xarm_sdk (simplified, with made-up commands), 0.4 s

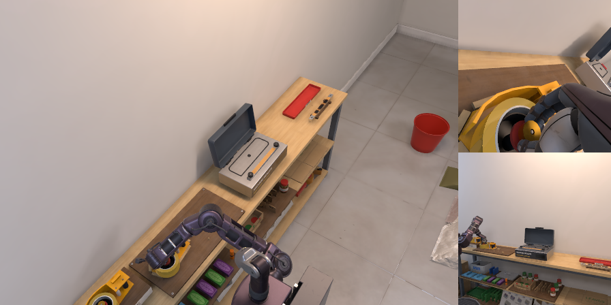R 507 0 863, 1 0 -100, 44 -90 1, 20, tips 13 21 104, 20 53 105, 4 54 105, -8 36 47, -18 35 43. Base. Camera -246 536 2390, 41 -56 -72, -82 -56 -3
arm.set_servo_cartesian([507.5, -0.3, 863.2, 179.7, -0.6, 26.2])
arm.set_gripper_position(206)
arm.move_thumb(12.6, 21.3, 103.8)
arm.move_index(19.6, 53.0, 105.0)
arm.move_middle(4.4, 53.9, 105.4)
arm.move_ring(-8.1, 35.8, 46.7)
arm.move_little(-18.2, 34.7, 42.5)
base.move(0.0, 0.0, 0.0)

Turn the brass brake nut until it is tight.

arm.set_servo_cartesian([506.9, 0.6, 863.7, 179.7, -0.4, 35.8])
arm.set_gripper_position(222)
arm.move_thumb(12.8, 19.1, 103.9)
arm.move_index(19.6, 55.1, 105.1)
arm.move_middle(4.4, 56.0, 105.4)
arm.move_ring(-8.2, 36.0, 46.5)
arm.move_little(-18.0, 34.7, 42.5)
